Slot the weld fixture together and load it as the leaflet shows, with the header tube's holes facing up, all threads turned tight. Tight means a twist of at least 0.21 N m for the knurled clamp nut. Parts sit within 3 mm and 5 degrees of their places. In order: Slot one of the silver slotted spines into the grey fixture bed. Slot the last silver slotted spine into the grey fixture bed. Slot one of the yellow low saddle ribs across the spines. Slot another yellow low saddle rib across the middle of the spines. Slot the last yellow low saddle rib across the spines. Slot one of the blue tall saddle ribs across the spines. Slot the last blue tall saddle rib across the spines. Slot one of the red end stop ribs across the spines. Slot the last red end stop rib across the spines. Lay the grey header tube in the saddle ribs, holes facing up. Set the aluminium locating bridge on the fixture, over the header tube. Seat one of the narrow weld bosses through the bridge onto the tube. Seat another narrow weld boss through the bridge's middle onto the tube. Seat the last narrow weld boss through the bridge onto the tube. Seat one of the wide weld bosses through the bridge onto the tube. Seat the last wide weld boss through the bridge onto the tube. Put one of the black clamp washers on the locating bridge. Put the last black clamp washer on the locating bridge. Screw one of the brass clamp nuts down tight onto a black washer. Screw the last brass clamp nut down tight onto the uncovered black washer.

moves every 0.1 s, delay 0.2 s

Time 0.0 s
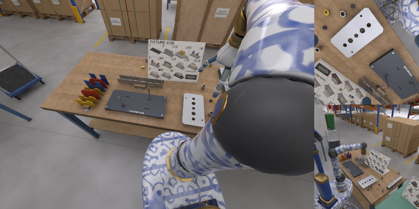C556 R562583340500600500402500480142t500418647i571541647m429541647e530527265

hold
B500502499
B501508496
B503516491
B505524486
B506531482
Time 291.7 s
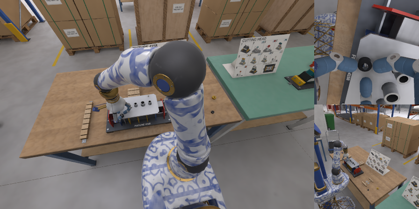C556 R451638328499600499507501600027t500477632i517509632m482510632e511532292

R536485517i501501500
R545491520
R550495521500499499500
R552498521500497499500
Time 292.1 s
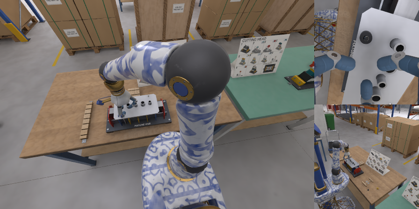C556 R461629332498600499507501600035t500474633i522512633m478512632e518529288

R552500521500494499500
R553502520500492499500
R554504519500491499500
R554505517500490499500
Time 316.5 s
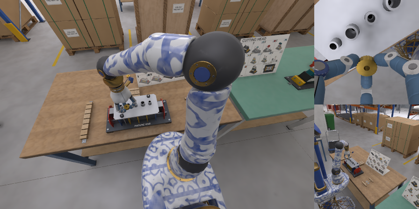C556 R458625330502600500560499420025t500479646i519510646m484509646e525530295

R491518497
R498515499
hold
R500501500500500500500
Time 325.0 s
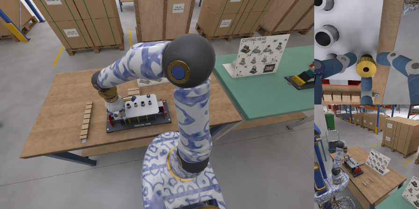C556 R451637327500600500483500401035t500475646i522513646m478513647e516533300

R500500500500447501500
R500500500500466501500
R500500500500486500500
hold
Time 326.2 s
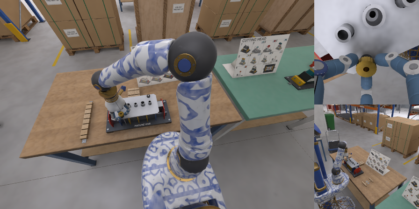C556 R451637327500600500567500425028t500478647i519511647m481511647e519535305

R500500500500523500500t500505498i494497497m507496496
R500500500500537500500t500510496i489494494m511493493
R500500500500549500500t500511495i486493492m514491492
R500500500500556500500i486493493
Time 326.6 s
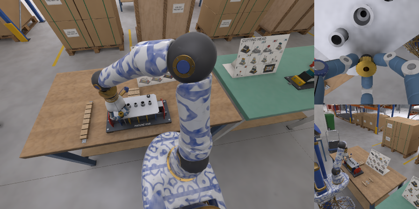C556 R451637327500600500546500411025t500479646i518509647m483511647e518534304

R501499500500558500500t500510496i487494494m513491493
R501499500500558499500
R501499500500557499500
R501499500500557499500
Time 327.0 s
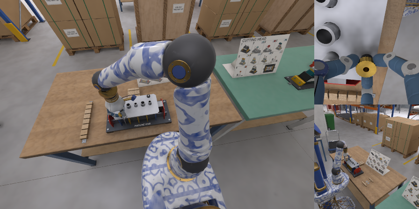C556 R451637327499600500468499405024t500479646i517509646m483510646e516533300

R501499500500558500500
R501499500500558500500
R501499499500557500500
R501499499500557499500
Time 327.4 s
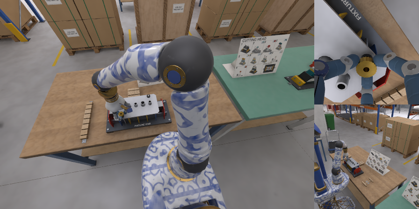C556 R451637327500600500409499460024t500480646i517509646m483511646e514533297

R501499499500557499500
R501500499500558500500
R501499499500558500500
R501499499500558500500
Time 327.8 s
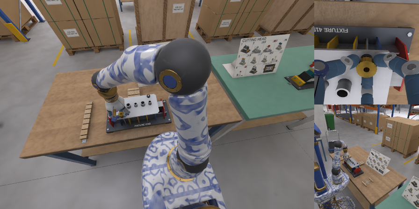C556 R451637327500600500408500540024t500480646i517510646m483511646e513532294

R501500499500557499500
R501500499500557499500
R500500499500557500500
R501499499500558500500
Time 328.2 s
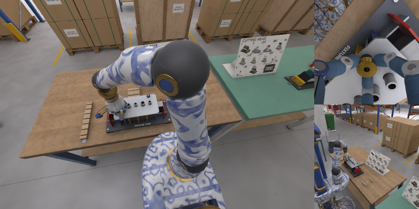C556 R451637327500600500468500595024t500480646i518510646m484511646e511532292

R501499499500558500500i486494493
R500500499500557499500
R500499499500557499500
R500499500500557500500
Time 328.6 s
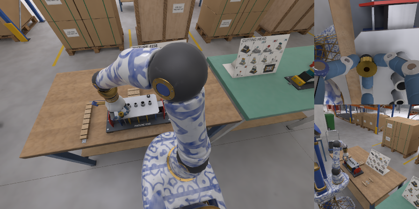C556 R451637327500600500548501587024t500480646i518510646m484511646e510532290

R501499500501558500500
R501499499501558500500
R500500499500554500500
R500499499500534500500
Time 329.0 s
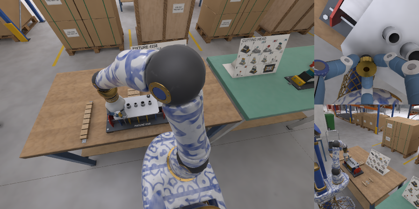C556 R451637327500600500597500523024t500480646i517510646m484510646e509532289

R500499500500513499500
hold
R500499500500500500500t500508497i488496495m511493495
R501499500500499500500t500506497i491497496m508494496
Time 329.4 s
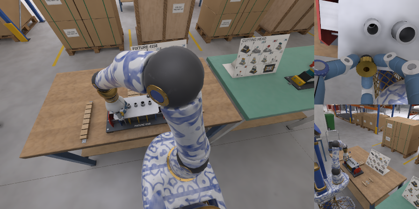C556 R451637327500600500598500482024t500480646i517510646m484510646e508532287

R501499499500496500500t500502499i497499499m503498499
R500500499500491500500t500499500i501500500m500501500
R500500500500482500500m499501500
R500500500500472500500t500499500i501501500m499501500
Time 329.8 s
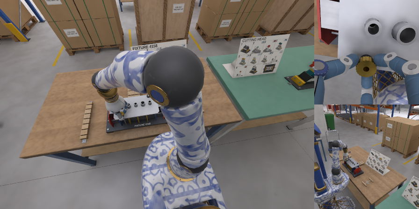C556 R451637327500600500599500486026t500479646i518510646m483510647e508532287

R500500500500459500500t500498500i502501500m498501500
R500499500500449500500t500497500m498502500
R500499500499444500500t500498500
R500500500499443501500i501501500m498501500
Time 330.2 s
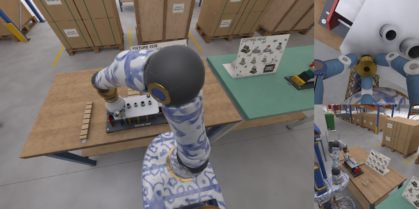C556 R451637327500600500594500533030t500476646i520512647m481512647e509532288

R500500500500443501500i501501500m498500500
R501500500500443500500
R501500500500444500500i501500500
R500500501499444500500i501500500
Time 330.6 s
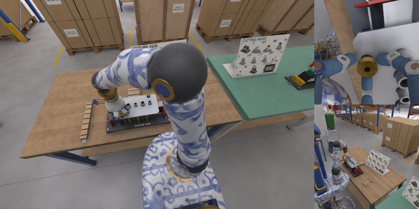C556 R451637327500600500540500592034t500475646i521513647m479513647e510532290

R500499500499443500500t500499500
R500500500500443500500
R500500500500443501500
R500500500500443500500
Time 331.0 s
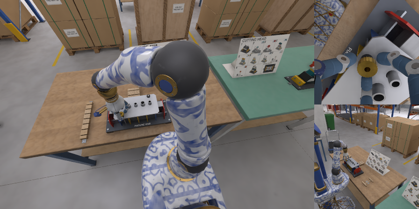C556 R451637327500600500460500592035t500474646i522513647m478513647e511532292

R500500500500443500500
R500500500500444500500
R501500500499444500500
R501500500499443500500
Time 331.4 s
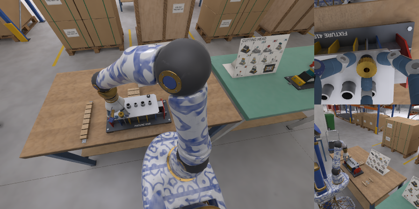C556 R451637327500600500406500533035t500474646i522513647m478513647e513532294

R500499501500443500500
R500499500500443500500
R500500500500443500500
R500500500500443501500
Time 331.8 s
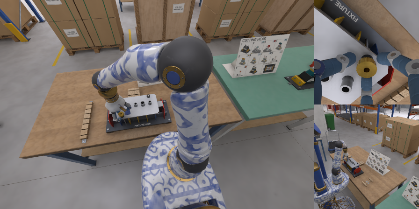C556 R451637327500600500411500454035t500474646i522513647m478513647e514533296

R500500500500444501500
R500500499500444500500
R500500500500443500500
R500499500500443500500
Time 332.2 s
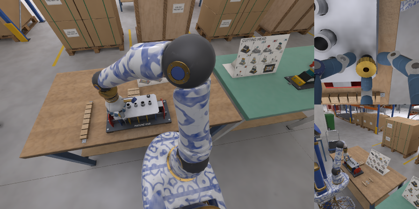C556 R451637327500600500473500404035t500474646i522513647m478513647e516533299

R500500500500443500500
R500500500500447500500
R500500500500466501500
hold
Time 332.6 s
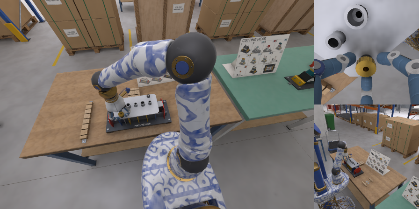C556 R451637327500600500552500415035t500474646i522513647m478513647e518534303

R500500499500498500500
R500500500
hold
hold
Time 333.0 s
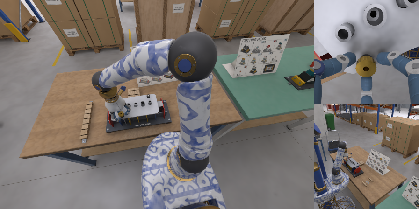C556 R451637327500600500569500427035t500474646i522513647m478513647e519535305

hold
R500499500500501500500t500505500i495498500m505497500
R500499500500503500500
R500500500500504500500t500505500i495497500m505497500
R500500500500506500500t500499500i495497500
R500500500500513500500t500503499i496498498m504497498
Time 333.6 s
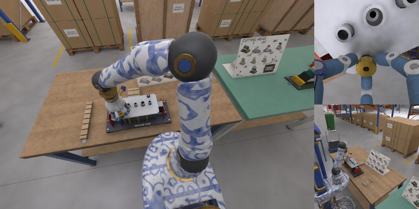C556 R451637327500600500567500426029t500477647i519511647m481511647e519535304

R500500500500523500500t500507497i491495495m509494495
R500500500500537500500t500509497i490495495m510493495
R500500500500550500500m510493495
R500500500500556500500t500509496i489495495m510492494
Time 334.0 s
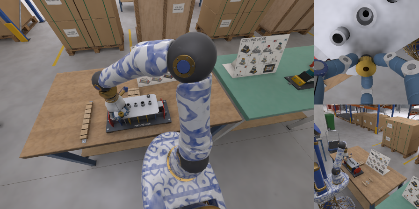C556 R451637327500600500552500414026t500478647i518510647m483511647e518534303

R500500500500557499500t500510496i488494494m512491493
R501500500500558499500t500511495i487493493m513490493
R501499500500558500500
R501499500500557500500
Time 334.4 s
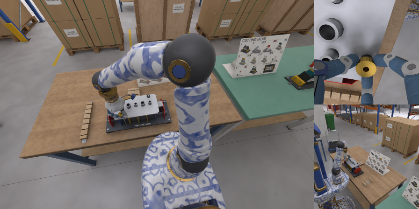C556 R451637327500600500478500402025t500479646i517510646m483511646e516533300

R501500500500557500500m513489493
R501500500500558499500
R501499500500558499500
R501499500500557500500
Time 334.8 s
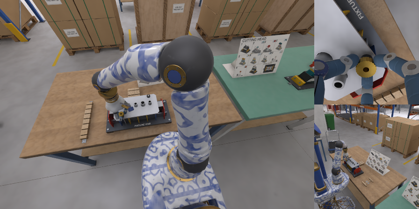C556 R451637327500600500413500450025t500479646i517510646m483511647e514533296

R501499500500557500500
R501500500500557500500
R501500499500558500500
R501499499500558500500
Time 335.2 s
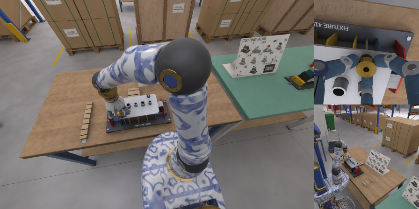C556 R451637327500600500405500530025t500479646i517510646m483511647e513532294

R501500499500557499500
R501500499500557499500
R501499499500558500500t500510496i487493494m512488492
R501499499500558500500
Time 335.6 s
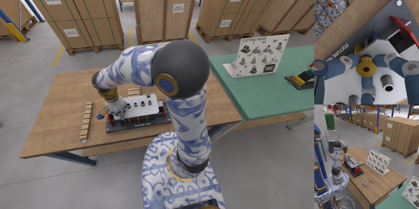C556 R451637327500600500458500591025t500479646i517510646m483511647e511532292

R501500499500557500500
R500500499500557500500
R500499499500557500500
R500499499500557500500
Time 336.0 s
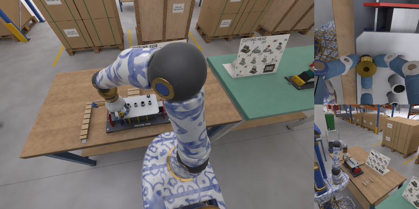C556 R451637327500600500539500592025t500479646i517511646m483510646e510532290

R500499499500558499500
R500499499500558499500
R500500499500554500500
R500499499501534500500
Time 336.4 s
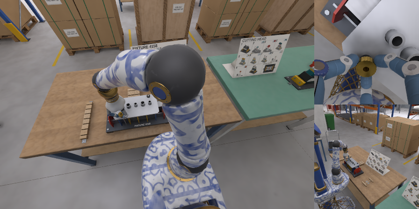C556 R451637327500600499594500533025t500479646i517511646m483509646e509532289

Ri488492494m513491493
R500500500500502500500
hold
hold
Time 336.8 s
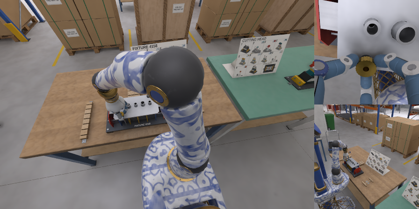C556 R451637327500600500598500483025t500479646i517511646m483509646e508532287

R500499499500496500500t500508497i491494496m510493495
R500499499500491500500t500503499i497498499m503498499
R500499500500481500500t500499500i501500500m499500500
R500500500500471500500t500499500i501500500m499501500
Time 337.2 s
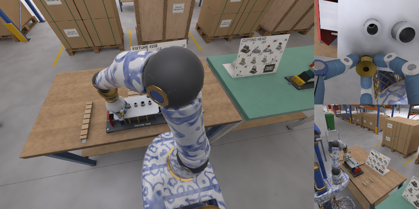C556 R451637327500600500599500484025t500479646i517511646m483509646e508532287

R500500500500459500500t500498500i502500500m499501500
R500500500500449500500t500497500i502501500m498502500
R500500500500445500500
R500500500500444500500t500499500
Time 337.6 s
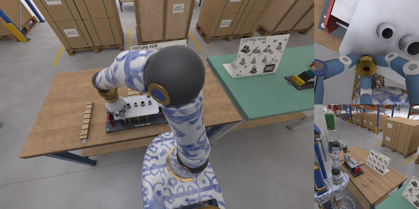C556 R451637327500600500597500524029t500477647i519512647m481510647e509532288

R500500500499443500500i502500500m498502500
R500499500499443500500
R500499500500443500500
R500500500500443500500
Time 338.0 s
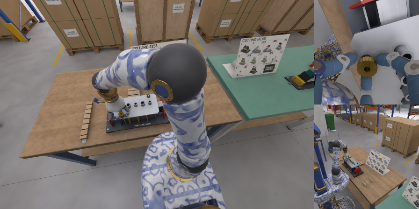C556 R451637327500600500550500587033t500475647i521513647m479512647e510532290

R500500500500443500500
R500500500499443500500
R500500500499443500500t500499500
R500500500499444500500
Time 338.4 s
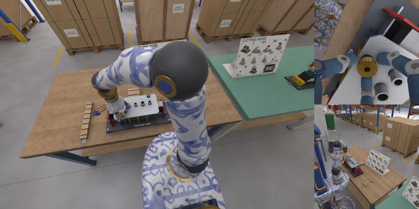C556 R451637327500600500470500595035t500475647i522512647m478513647e511532292

R500500500500444501500
R500500500500443501500
R500500500500443500500
R500500500500443500500
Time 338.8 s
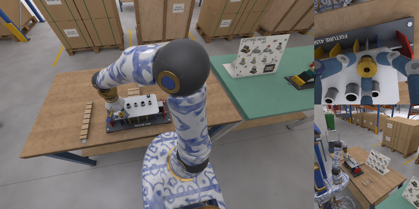C556 R451637327500600500410500543035t500474647i522512647m478513647e512532294

R500499500500444500500
R501499500500444500500
R500500500500443500500
R500500500499443500500
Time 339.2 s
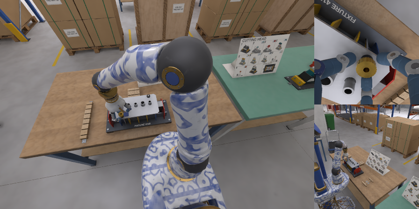C556 R451637327500600500407500464035t500474647i522512647m478513647e514533296

R500500500500443500500
R500500500500443500500
R500500500500443500500
R500500500500444500500
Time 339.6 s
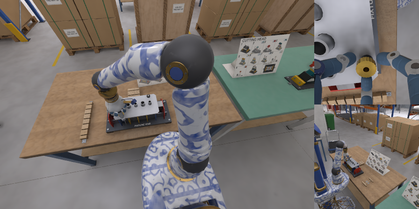C556 R451637327500600500463500407035t500474647i522512647m478513647e515533299

R500500500500444501500
R500499500499447501500
R501499500500466500500
R500500500500487500500
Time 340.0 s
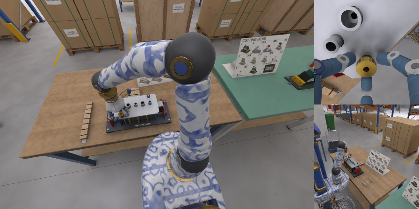C556 R451637327500600500543500410035t500474647i522512647m478513647e518534303

hold
hold
R500500500500501500500t500503500i497498500m503498500
R500500500500502500500t500505500i495497500m505497500
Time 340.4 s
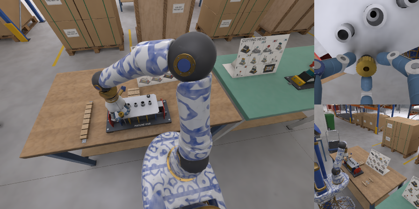C556 R451637327500600500568500427035t500474647i522512647m478513647e519535305

R500500500500504500500t500505500
R500499500500507500500t500505500i495497500m505497500
R501499500500513500500t500501500i498499499m502499499
R501500500500522500500t500508496i488494494m511493494
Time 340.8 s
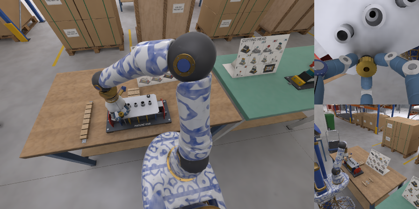C556 R451637327500600500566500425028t500478647i519511647m481511647e519535305

R500500500500537500500t500516492i478489487m520488488
R500500500500549500500t500516492
R500499500500555499500m519487489
R500499500500556499500t500517492i477489487m521486487
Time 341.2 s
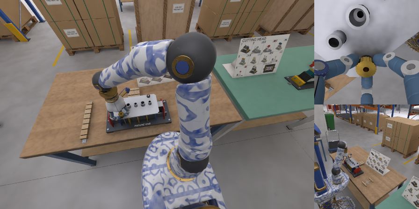C556 R451637327500600500538500408024t500479646i517509646m483510646e518534303

R500499500500556500500t500519490i475487484m523484484
R501499500501557500500t500520490i474487483m524484483
R501499500500557499500
R501499500500556499500
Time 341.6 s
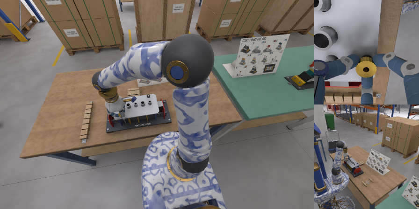C556 R451637327500600499460499408023t500480646i517509646m484510646e515533299

R501499500500556500500
R501499499500556500500
R501499500500556500500
R501499500500556499500
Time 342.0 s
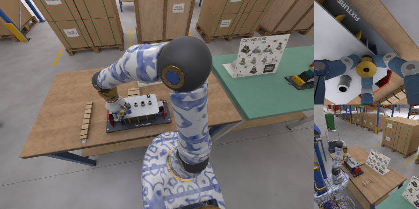C556 R451637327500600500406500466023t500480646i516509646m484510646e514533296

R501499499500556499500
R501499499500557500500m524483483
R501499499500557500500
R501499499500556500500
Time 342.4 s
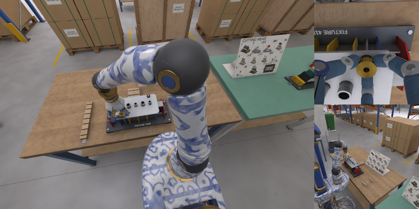C556 R451637327500600500411500545023t500480646i516509646m484511646e512532294

R501499499500556499500
R501499499500554500500
R501499499500545500500i472489483m522480483
R500498499500534500500
